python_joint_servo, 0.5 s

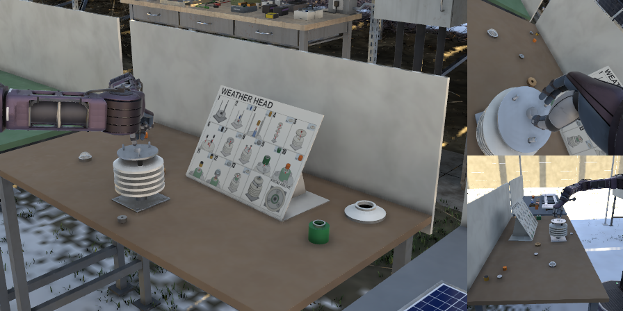R joints 79 51 -85 94 64 -53 32, 587 -184 187, 3 1 -100, 95 32 3, 28, tips 13 19 105, 20 60 105, 5 60 105, -8 34 55, -18 33 50. Torso joints 759. Base. Camera -741 -1252 791, 81 46 -36, 49 -87 -1
arm.servo_j([1.376, 0.887, -1.480, 1.641, 1.109, -0.920, 0.551])
arm.gripper.move(0.028)
arm.move_thumb(0.013, 0.019, 0.105)
arm.move_index(0.020, 0.060, 0.105)
arm.move_middle(0.005, 0.060, 0.105)
arm.move_ring(-0.008, 0.034, 0.055)
arm.move_little(-0.018, 0.033, 0.050)
torso.move(0.759)
base.move(0.000, 0.000, 0.000)

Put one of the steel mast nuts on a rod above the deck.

arm.servo_j([1.318, 1.093, -1.467, 1.963, 0.982, -0.962, 0.729])
arm.gripper.move(0.036)
arm.move_thumb(0.013, 0.015, 0.105)
arm.move_index(0.020, 0.064, 0.105)
arm.move_middle(0.005, 0.064, 0.105)
